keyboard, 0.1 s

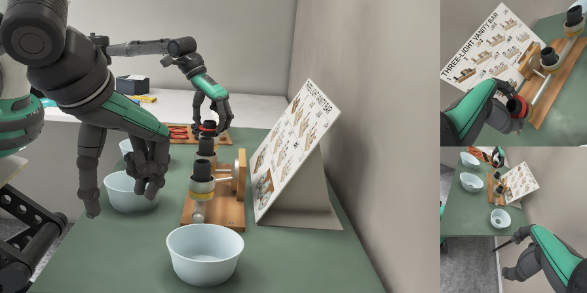R -101 225 506, 1 100 -1, 61 0 80, 62, tips 14 8 124, 23 85 125, 6 85 126, -10 40 66, -22 39 60. L -8 332 1224, -1 100 0, -88 -1 47, 49, tips 15 -15 124, 24 -78 125, 6 -79 125, -10 -43 56, -22 -41 51. Base. Camera 457, 2 30 95, 100 -6 0

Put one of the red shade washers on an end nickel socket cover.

L> a1 f6 x15
